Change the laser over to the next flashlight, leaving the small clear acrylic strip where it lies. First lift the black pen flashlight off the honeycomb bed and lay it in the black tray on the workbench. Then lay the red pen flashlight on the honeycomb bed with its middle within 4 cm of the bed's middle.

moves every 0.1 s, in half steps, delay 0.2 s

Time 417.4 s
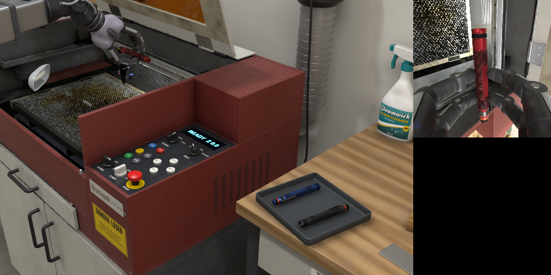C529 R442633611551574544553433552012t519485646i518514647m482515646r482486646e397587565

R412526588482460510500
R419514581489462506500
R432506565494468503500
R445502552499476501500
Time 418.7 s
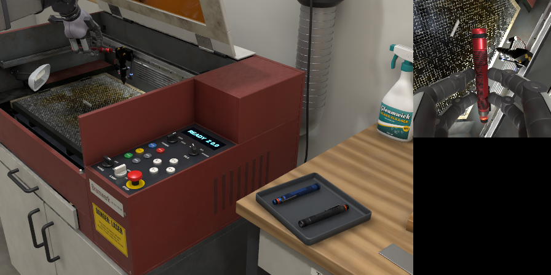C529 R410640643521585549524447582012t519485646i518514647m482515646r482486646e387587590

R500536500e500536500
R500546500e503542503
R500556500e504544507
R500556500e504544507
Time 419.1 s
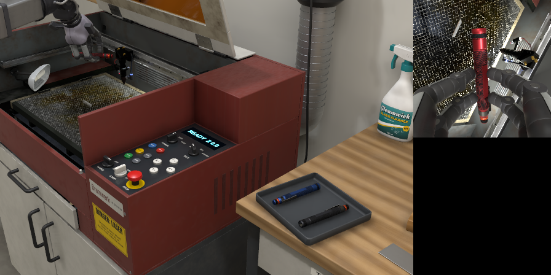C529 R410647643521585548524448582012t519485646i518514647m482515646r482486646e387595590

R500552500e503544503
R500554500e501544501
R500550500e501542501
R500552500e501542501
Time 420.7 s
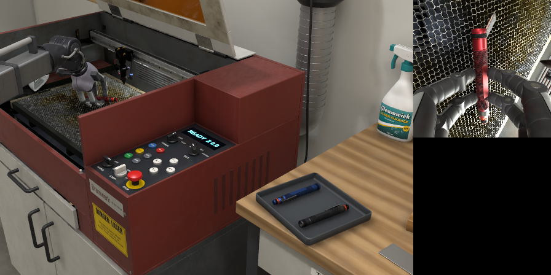C529 R410681643521585549524447582012t519485646i518514647m482515646r482486646e387629590

hold
R500508500494500503500
R500516500486500506500
R500522503479500510500
R500526503473500513500
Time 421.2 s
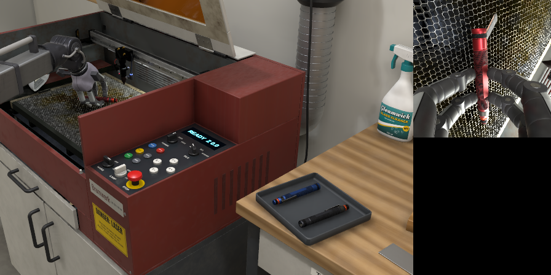C529 R410683642520587544525452584012t519485646i518514647m482515646r482486646e388629592

R503524503470500513500
R503520503470500513500
R501516504470500513500
R501514504470500513500
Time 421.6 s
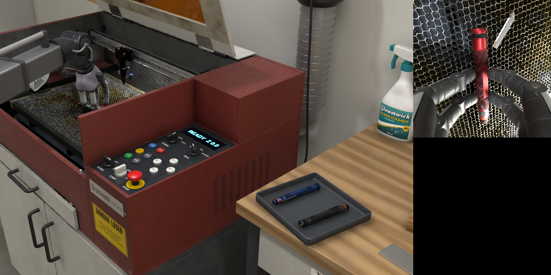C529 R410688642511596525528473592012t519485646i518514647m482515646r482486646e393629604

R501510504475500511500
R501504501479500510500
R500502500483500506500
R501500501487500504500
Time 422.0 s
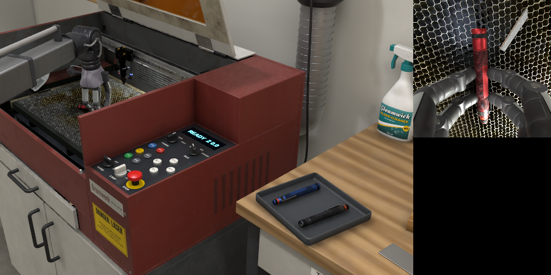C529 R410691643502600506530494595012t519485646i518514647m482515646r482486646e398629616

hold
R500500500
R499500499499500501500
hold
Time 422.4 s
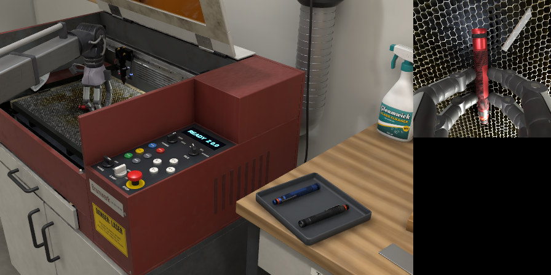C529 R410691643500600500530499595012t519485646i518514647m482515646r482486646e400629620

Rt500506498m500495499r500506498
Rt500504498i500494497m500496499r500505498
Rt500501499i500498499m500499499r500502499
Rt500499500i500501500m500500499r500499500
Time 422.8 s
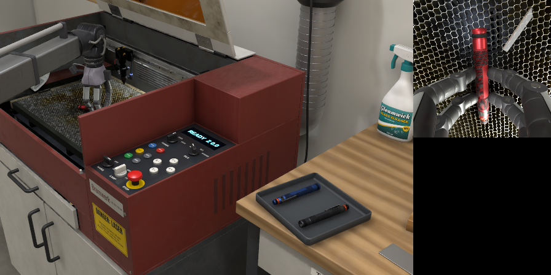C529 R410691642500600500530500595012t519486646i518514647m482515646r482486646e400629620

Rt500498500i500501500m500501500r500499500
Rt500498500i500502500m500502500r500498500
Rt500497500i500502500m500503500r500497500
Rt500494500i500507500m500506500r500493500
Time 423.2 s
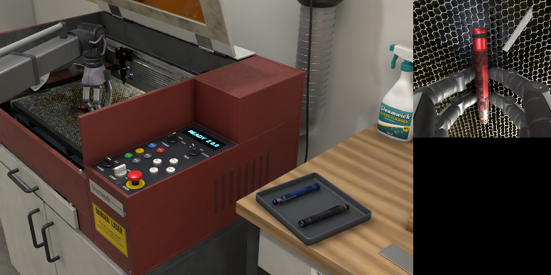C529 R410691643500600500530500595016t519483646i518516647m482516646r482484646e400629620

Rt500492501i500510500m500508501r500490500
Rm500507501r500492500
Ri500505500
Rt500498500
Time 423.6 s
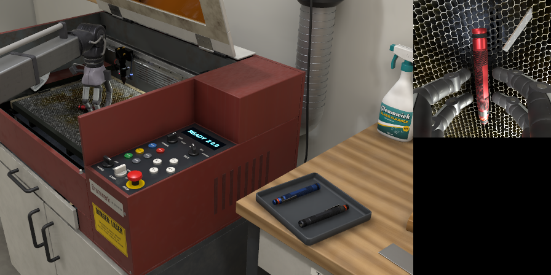C529 R410691643500600500530500595032t519476647i518524647m482523647r482476646e400629620

hold
R500502500501500499500m500501500
R499502499506500497500
R497500497508500497500
R497498497514500494500
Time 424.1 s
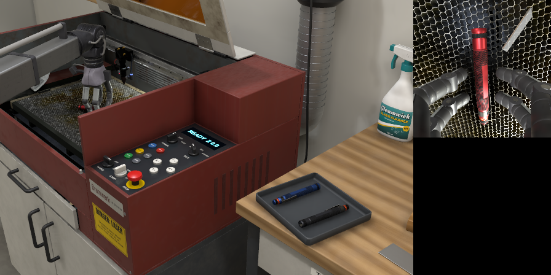C529 R410691643501600502530498595036t519474647i518526647m482526647r482474646e399629619

R499496499520500492500
R499492499524500490500
R500488497525500489500
R499484496530500487500
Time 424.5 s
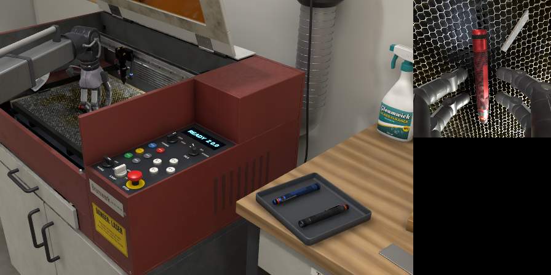C529 R410690643506599515529483594036t519474646i518526647m482526647r482474646e396629610

R499480496531500486500
R499476496531500486500
R499474499528500489500
R499476499524500490500
